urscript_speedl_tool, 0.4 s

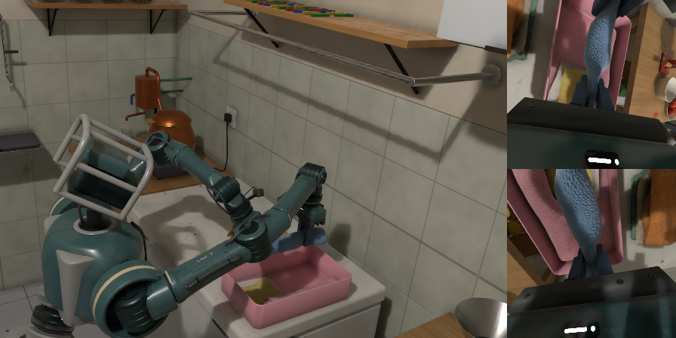R 208 781 1344, -1 100 -2, -50 1 86, 19. L 96 777 1280, 60 80 -4, 46 -38 -80, 17. Base. Camera 927, 3 39 92, 100 -8 0

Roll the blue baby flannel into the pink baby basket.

speedl(in_tool([0.000, 0.000, 0.000, 0.00, 0.00, 0.00]), a=5) # right
rq_move(214) # right
speedl(in_tool([0.000, 0.000, 0.000, 0.00, 0.00, 0.00]), a=5) # left
rq_move(219) # left
set_base([0.015, -0.054, 0.000])
